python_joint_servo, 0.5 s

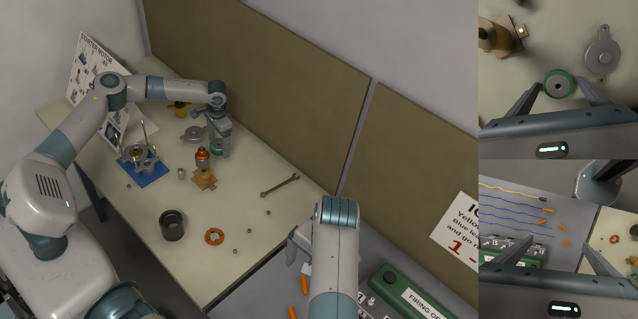R joints -6 122 26 114 -54 91 -146, 424 -429 317, 0 0 -100, 0 100 0, 128. L joints 95 27 -106 69 99 -79 26, 743 217 18, 1 0 -100, 25 97 0, 99. Torso joints 659. Base. Camera 11 -585 1202, 47 45 -76, 69 -72 1
right.servo_j([-0.111, 2.130, 0.451, 1.996, -0.938, 1.595, -2.547])
right.gripper.move(0.128)
left.servo_j([1.653, 0.479, -1.842, 1.207, 1.721, -1.372, 0.456])
left.gripper.move(0.099)
torso.move(0.659)
base.move(0.000, 0.000, 0.000)

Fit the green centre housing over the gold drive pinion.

right.servo_j([-0.109, 2.129, 0.450, 1.998, -0.939, 1.595, -2.546])
left.servo_j([1.690, 0.495, -1.828, 1.232, 1.735, -1.411, 0.468])
left.gripper.move(0.063)
